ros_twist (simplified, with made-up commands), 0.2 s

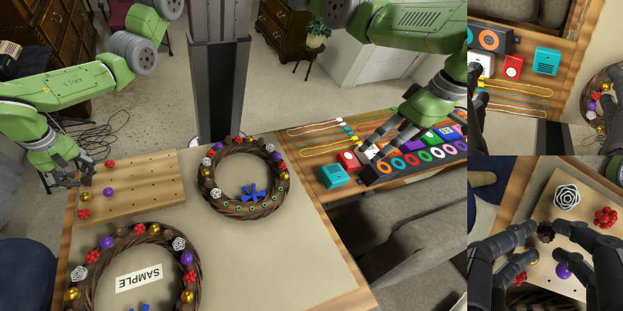R 430 -549 93, 0 0 -100, -49 87 0, 15, tips 19 -15 146, 18 15 147, -18 16 146, -18 -16 146. L 644 226 257, 0 1 -100, 19 -98 -1, 126, tips 18 74 147, 18 -74 147, -18 -74 147, -18 74 147. Base. Camera 833 -258 627, -54 22 -81, 30 95 6

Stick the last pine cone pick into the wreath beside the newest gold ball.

right_twist: {linear: {x: 0.001, y: 0.002, z: -0.067}, angular: {x: 0.00, y: 0.00, z: 0.00}}
right_gripper: {position: 0.015}
right_thumb: {thumb_x: 0.000, thumb_y: 0.000, thumb_z: 0.000}
right_index: {index_x: 0.000, index_y: 0.000, index_z: 0.000}
right_middle: {middle_x: 0.000, middle_y: 0.000, middle_z: 0.000}
right_ring: {ring_x: 0.000, ring_y: 0.000, ring_z: 0.000}
left_twist: {linear: {x: 0.000, y: 0.000, z: 0.000}, angular: {x: 0.00, y: 0.00, z: 0.00}}
left_gripper: {position: 0.126}
left_thumb: {thumb_x: 0.000, thumb_y: 0.000, thumb_z: 0.000}
left_index: {index_x: 0.000, index_y: 0.000, index_z: 0.000}
left_middle: {middle_x: 0.000, middle_y: 0.000, middle_z: 0.000}
left_ring: {ring_x: 0.000, ring_y: 0.000, ring_z: 0.000}
cmd_vel: {linear: {x: 0.000, y: 0.000}, angular: {z: 0.00}}
